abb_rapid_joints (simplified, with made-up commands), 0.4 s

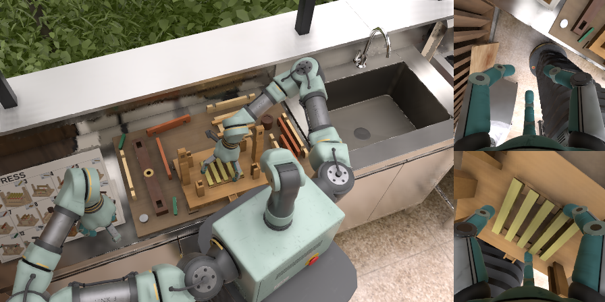R joints 101 35 -122 122 -119 62 -2, 427 -120 71, 10 18 -98, -26 -95 -20, 121, tips 0 -70 148, 62 32 146, -58 31 146. L joints 122 72 -94 129 -113 131 -37, 325 337 307, 0 0 -100, 65 -76 0, 56, tips 0 35 147, 31 -18 147, -31 -18 147. Torso joints 404. Base. Camera -245 350 1352, 46 -34 -82, -59 -81 0
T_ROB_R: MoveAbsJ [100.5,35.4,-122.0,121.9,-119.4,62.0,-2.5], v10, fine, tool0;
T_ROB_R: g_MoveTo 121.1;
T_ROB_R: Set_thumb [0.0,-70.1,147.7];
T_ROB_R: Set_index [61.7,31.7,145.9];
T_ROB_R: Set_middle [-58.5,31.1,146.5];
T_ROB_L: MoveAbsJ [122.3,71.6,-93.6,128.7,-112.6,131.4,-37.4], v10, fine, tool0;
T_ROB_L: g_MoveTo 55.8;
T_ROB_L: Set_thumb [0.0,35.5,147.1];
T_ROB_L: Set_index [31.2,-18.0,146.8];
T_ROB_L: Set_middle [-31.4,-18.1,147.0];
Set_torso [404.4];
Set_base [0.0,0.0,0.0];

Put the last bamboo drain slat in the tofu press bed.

T_ROB_R: MoveAbsJ [100.7,35.3,-122.5,120.2,-115.3,60.2,-4.6], v20, fine, tool0;
T_ROB_R: g_MoveTo 106.1;
T_ROB_R: Set_thumb [0.0,-69.9,147.7];
T_ROB_R: Set_index [53.2,30.4,147.2];
T_ROB_R: Set_middle [-53.1,30.4,147.2];
T_ROB_L: MoveAbsJ [122.6,71.6,-93.6,128.6,-112.6,131.7,-37.6], v10, fine, tool0;
T_ROB_L: Set_index [31.1,-17.5,146.9];
T_ROB_L: Set_middle [-31.4,-18.0,147.0];
Set_torso [402.7];
